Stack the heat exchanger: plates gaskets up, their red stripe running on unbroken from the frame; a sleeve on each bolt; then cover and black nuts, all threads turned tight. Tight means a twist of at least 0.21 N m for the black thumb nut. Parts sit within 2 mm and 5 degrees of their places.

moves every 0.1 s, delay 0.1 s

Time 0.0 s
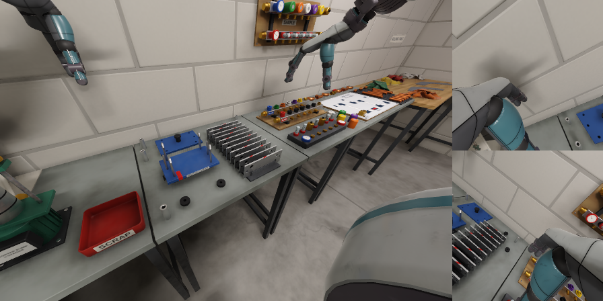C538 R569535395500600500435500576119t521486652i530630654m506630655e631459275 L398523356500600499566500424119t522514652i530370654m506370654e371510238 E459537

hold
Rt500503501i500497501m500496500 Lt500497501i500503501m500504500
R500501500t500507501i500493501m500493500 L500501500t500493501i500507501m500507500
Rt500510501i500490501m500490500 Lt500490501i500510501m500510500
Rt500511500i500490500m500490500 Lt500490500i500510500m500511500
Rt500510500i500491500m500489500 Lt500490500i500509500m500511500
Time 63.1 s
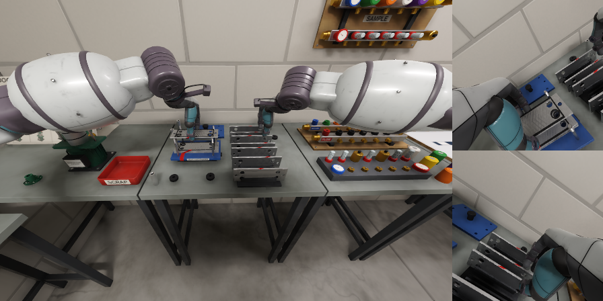C538 R535581386500599517498483598025t521535653i530581654m506580654e635530290 L463578373499600500500500400053t521480653i529407655m506407654e362540293 E499537

R500510500t500504500i500495500m500495500 L499509500500499500500e500500500
R500510500t500503500i500495500m500495500 L500509500
R500509500t500503500i500495500m500495500 L500508500
R500508500t500503500i500495500m500495500 L500508500
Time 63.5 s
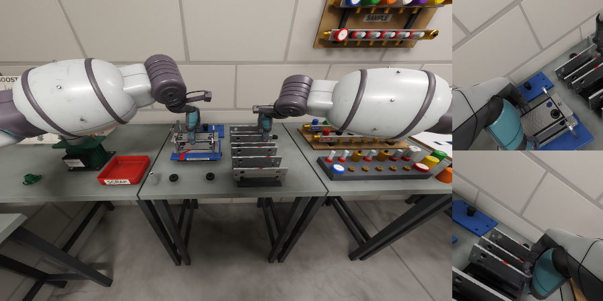C538 R535585386500599517498483599015t521540653i530575655m506574654e635531290 L463581373499600500501500400053t521480653i529407655m506407654e362540293 E499537

R500506500t500504500i500495500m500495500 L500510500
R500504500i500495500m500496500 L500511500
R500504500t500504500i500494500m500496500 L500511500
Rt500504500m500501500 L500511500
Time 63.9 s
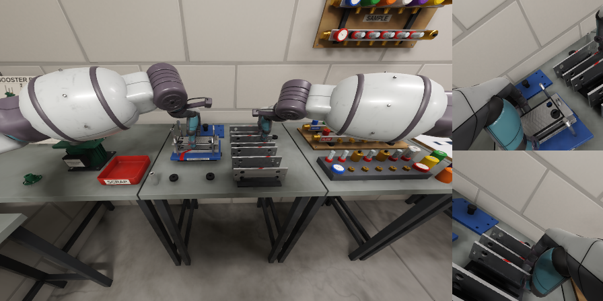C538 R535587387500598518498482598004t522544653i530569655m506568654e635532290 L463585373499600500501500400053t521480653i529407655m506407654e362542293 E499537

R500503500t500502499i500498499m501500500 L500510500
R500501500t501507497i500496497m500498499 L500509501
R500499500t501512496i500492496m500495498 L500507501
R500496500t501512496 L500504500
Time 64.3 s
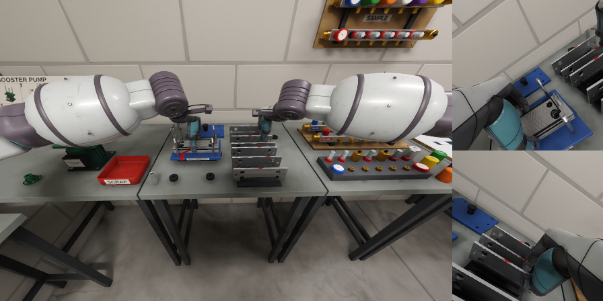C538 R535587386500598518499482598002t522545653i530566654m506567654e635532290 L463589373499600500501500400053t521480653i529407655m506407654e361544292 E499537

R500493500
R500494500
hold
Ri499492497
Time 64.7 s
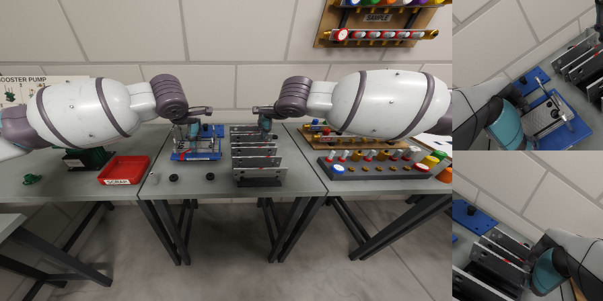C538 R535585386500599517498483599000t522546652i530566654m506567654e635531290 L463590373499600500501500400053t521480653i529407655m506407654e361545292 E499537

hold
R500498500 Lt501486498i500509499m500505499
R500490500e500492499 Lt500495500i500503500m500502500
R500479500 L500499500t500501500i500499500m500499500
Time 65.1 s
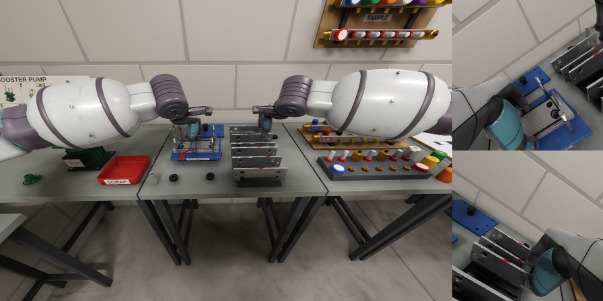C538 R535584386500599517498483599000t522546652i529566654m505567654e635531290 L463590373499600500501500400053t521480653i529407655m506407654e361545292 E499537

R500464500
R499454499501500500500e499481498 L500498500i500499500m500499500
R495450497504500500500e499480497 L500491500t500501500i500499500m500499500
R491456494509500500500e500486497 L500481499t500503500i500497500m500497500
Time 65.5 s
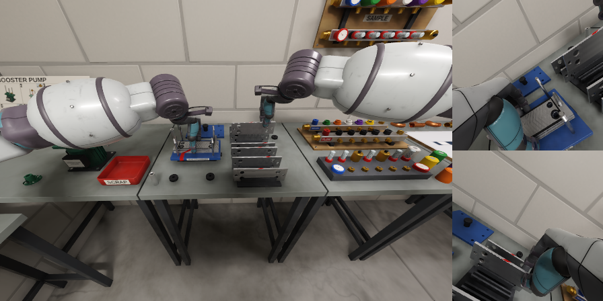C538 R535568386500598519499481598000t522546652i529566654m506566654e634525289 L463590373499600500501500400057t521482653i529405655m506405655e361545292 E499537

R485474490514500500500e501495498 L500469499t500506500i500493500m500493500
R481492487518500500500e501504500 L501458501499500500500t500508500i500491500m500490500
R479502486519500500500e499510503 L506453504496500500500t500509500i500489500m500489500e512476510
R479504487519500501500e497514506 L512455508491500500500t500507500i500491500m500491500e522473517
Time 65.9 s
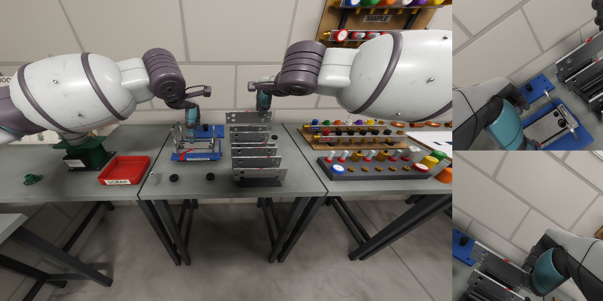C537 R528558383500592540498460592000t522546652i529566654m505566654e635522289 L464575373499600499501499400072t521489653i529397655m506396655e362539293 E499537

R479502488520500501500e494514509 L519461514487500500500m500495500e532473523
R479503487520500500500e490516512 L523472517484500500500
R478504488519500500500e489517514 L525477518482500500500
R478504488519499501500e487518514 L525478518482500500500
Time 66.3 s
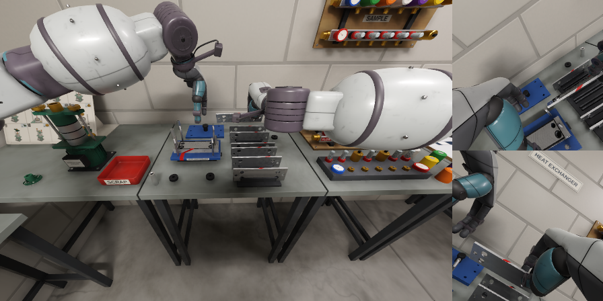C538 R519558378500576565499435576000t522546652i529566654m505566654e632528292 L472559378500598478501478402084t521494653i529390655m506390655e375528302 E499537

R478504488520500501500e483519517 L525480518482499500500
R478504488520500500500e482520518 L526483515483499500500
R479504489519500500500e480520518 L526498505486500500500
R480504490518500500500e480518517 L524512496490500500500
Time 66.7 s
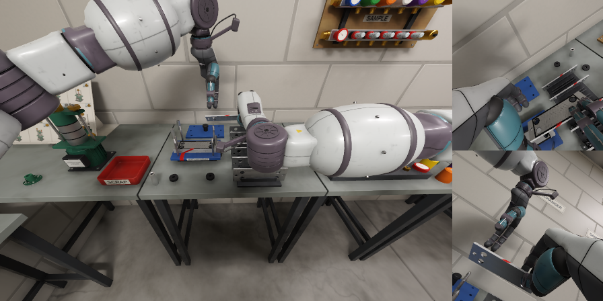C538 R509558374499555584499416555000t522546652i529566654m505567654e625536299 L483551384501588453502453412084t521494653i529390655m506390655e397522313 E499537

R484504491514500500500e484514513 L515519491495500500500
R489502494510500500500e487509509 L508516490
R494501497 L503509493
hold
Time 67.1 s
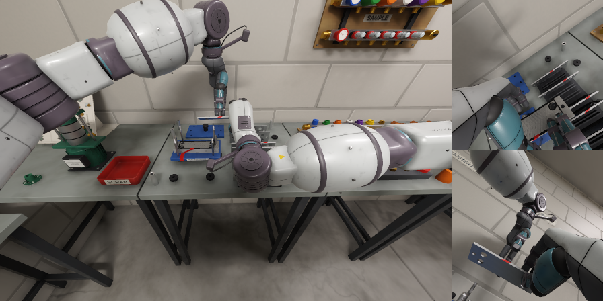C538 R503559371499538592499408538000t521546652i529566654m505567654e619542304 L490558380500585447502447415084t521494653i529390655m506390655e403525316 E499537

hold
hold
hold
hold
L500506497501500499500t500496500i500502500m500504500
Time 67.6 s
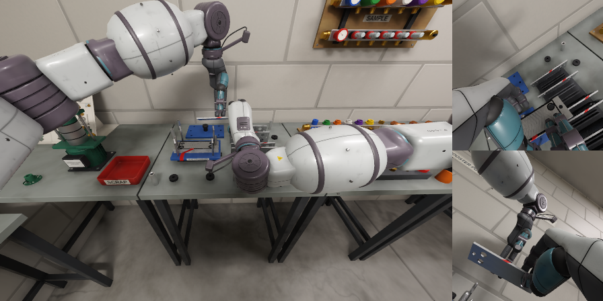C538 R503559371499538592499408538000t521546652i529566654m505567654e618542305 L489558380501585447502447415084t521494653i529390655m506390655e402525316 E499537

L500511495503501498500t500492500i500506500m500507500
L499512495t500489500i500509500m500510500
R499499500501500500500 L500508496502500499500t500489500i500510500m500510500
L500504498501500499500t500489500i501511500m500511500
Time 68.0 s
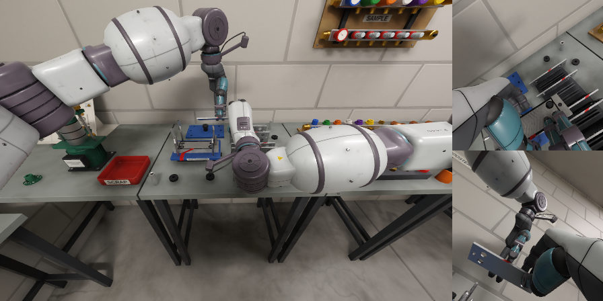C538 R503559371499538592499407538000t521546652i529566654m505567654e618542305 L489562378502586449500449414067t521485653i529397655m506398655e399528315 E499537

Li501505500m500505500
Ri500493498m501495498 Lt500503500i500505500m500501500
L500500500t500498499m500502499
Lt501486498i500510498m500506498
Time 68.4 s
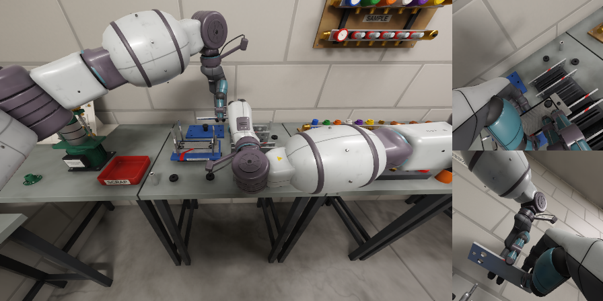C538 R503559371499537593499407537000t522546652i529566654m506567654e618542305 L489563378502587450500450413057t521481653i530404655m506404655e398529315 E499537

Lt502474496i500516497m500509498
Lt502473495i500517497m500510498
Lt502472494i499519496m500511498
Lt502474495i499518497
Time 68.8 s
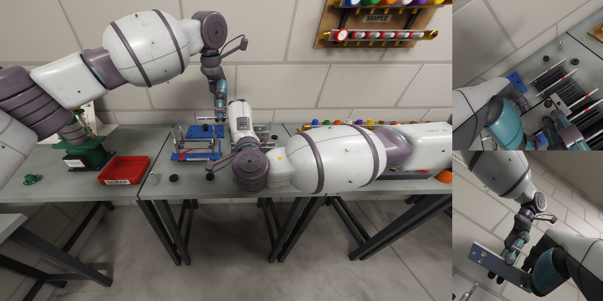C538 R503559371499537593499407537000t522546652i530566654m506566654e618542305 L489563378502587450500450413052t522478653i530406654m506406654e398529315 E499537

Lt501476495i500517497
Rt501509498i500495498m500496498 Lt501478496i500516497m501509498
Rt500503499i500498499m500499499 Lt501479496i500514497
R500500499t500499500i500501500m500501500 Lt501480497i500514498m500508499
Lt501481497i500513498
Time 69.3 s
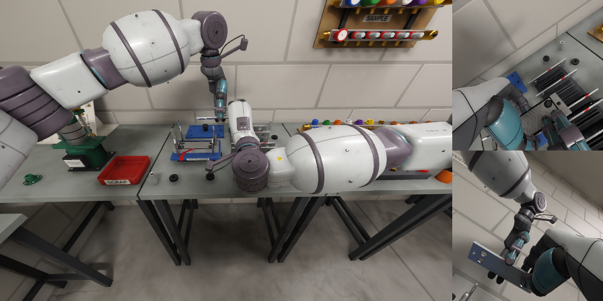C538 R503559371499537593499407537001t521545653i530566654m506567654e618542305 L489563378502587450500450413052t522479653i530406654m506406654e398529315 E499537

R501499498t500499500i500501500m500501500
R502496492i500501500m500501500 Lt500482497i500512498m501507498
R506492486t500497500i500503500m500503500 Lt500483497i500511498
R519491484499500500500t500493500i500508500m500508500e520493485 Lt500484497
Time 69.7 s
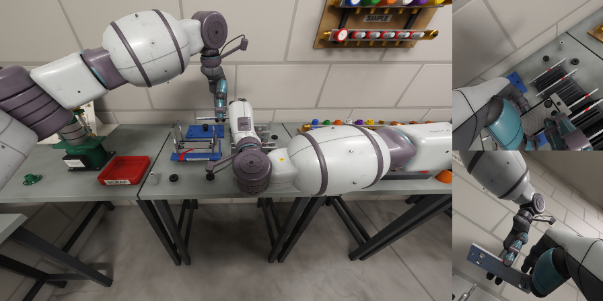C538 R504557368498537593499407537004t521544653i530568655m506569654e618542304 L489563378502587450500450413053t521479653i530406655m506406655e398529315 E499537

R532492485498500500500t500490500i500513500m500512500e533492474 Lt501484498
R536498485493500500500e536492469 L498500499502500500500t501483498
R532504484486500500500t500496500e534488469 L494500498504500500500t501481497
R522507483482500500500t500500501 L488500497506500501500
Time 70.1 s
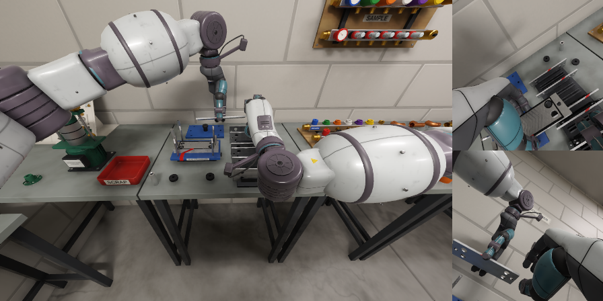C538 R518556360498548588499412548027t521534653i530581655m506581654e633538291 L488563378502588453500453412053t521480653i530407654m506406655e395529314 E499537

R514508483481500499500 L484500495509500501500
R510508486482500499500t500501500 L481500494511500500500
R506505492489500500500 L481501494511500500500
L487501496507500501500
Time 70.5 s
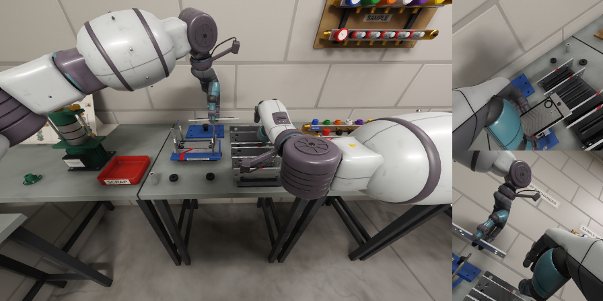C538 R523560354498567575499425566026t521535653i530581655m506581654e640534285 L481563376501594467500467406053t521480653i530407654m506406655e385530309 E499537

hold
hold
hold
R501501500497500500500e499494499 L498500499501500500500
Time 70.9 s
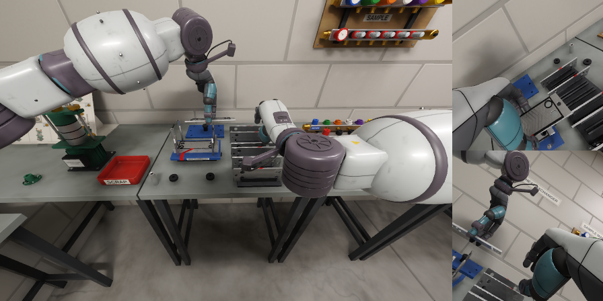C538 R523561354498567574499426567026t521535653i530581655m506581654e639534285 L479564376501595468500468405053t521480653i530407654m506406655e383530308 E499537

R502502501494500499500 L495500499503500500500
R504504500490500499500 L491501498505500500500
R507507497486501500500 L489502497506500500500
R510508492484500500500 L486502496508500500500
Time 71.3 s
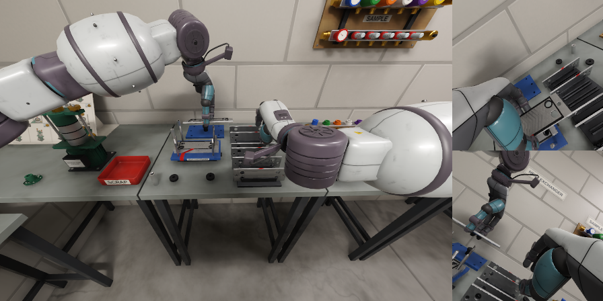C538 R525564354499577564499436577026t521535653i530581655m506581654e641531283 L476565375501597475500475403053t521480653i530407654m506406655e379531305 E499537

R511508487483500500500e510489486 L483502495510500500500e476500484
R512508483483500500500e510488485 L482502494511500501500
R511507480483500499500 L481503494511500501500
R512508478482500499500 L482510494510500500500t502481497
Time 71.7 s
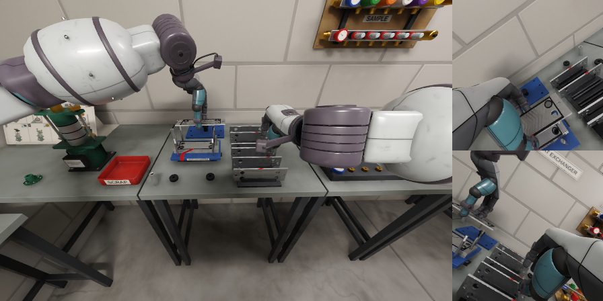C538 R530568347499589546499454589026t521535653i530581655m506581654e644529278 L470566374500599489500489401053t521480653i530407654m506406655e371531300 E499537

R512511477482500500500 L485518496508500500500
R511516481484500500500 L490520498505500500500
R509521487486500500500 L496519499502500500500
R506522493491500500500e503503497 L499515500501500500500
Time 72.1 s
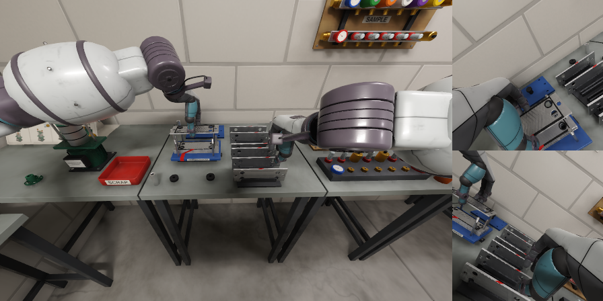C538 R535576337500598520498480598026t521535653i530581655m506581654e649528272 L464574373500600499500499400053t522480653i530407654m506406655e363537293 E499537

R503519497496500499500 L500511500
R500510499
L500500500
R500500500
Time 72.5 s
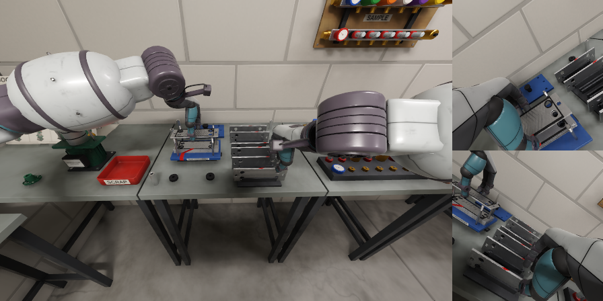C538 R535580335500599517498483599026t521535653i530581655m506581654e649529272 L464576373500600500500500400053t522480653i530407654m506406655e362538293 E499537

hold
L500500500
hold
R500503500500500501500t500503500i500496500m500497500 L499502500500499501500
R500507500t500504500i500495500m500495500 L500505501499499502500
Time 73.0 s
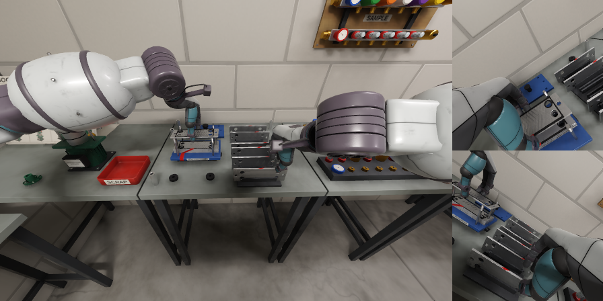C538 R535580336500599517498483599025t521535653i530580655m506581654e649529272 L464577373499600500501500400053t522480653i530407654m506406655e362538293 E499537

R500510501500501501500t500504500i500495500 L501508501
R500512501t500504500i500495500m500495500 L500510501
R500511500500500500500t500504500i500495500m500495500 L499510500e499501499
R500510499i500495500m500495500 L499509500
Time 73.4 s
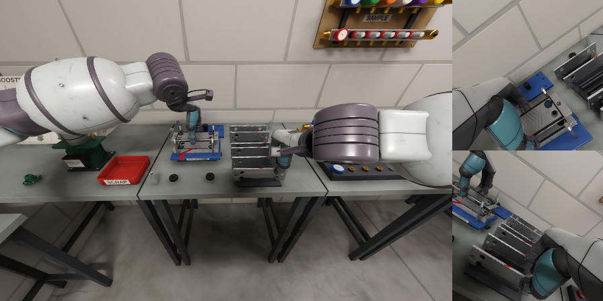C538 R535585336499599517499483599015t522540653i530575655m506575654e649531272 L464580373498600499501499400053t522480653i530407654m506406655e363540294 E499537

R500509500t500504500i500494500m500495500 L500509500
R500507500t500504500i500494500m500495500 L500511500
R500505500t500504500i500494500m500495500 L500512500
R500503500t500504500m500495500 L500512500
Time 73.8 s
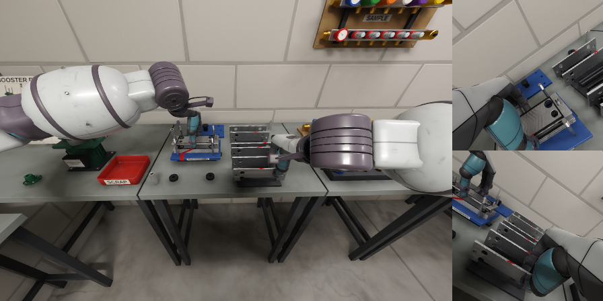C538 R535588336499599517499483599003t522545653i530567655m506568655e649533272 L464586373498600499501499400053t522480653i530407654m506406655e362542293 E499537

Rt500502500i500497499m500500499 L500511499
Rt500507497i500494497m500499498 L500509500
R500499500t501512496i500491496m500497498 L500506500
R500497500t501513495 L500503500
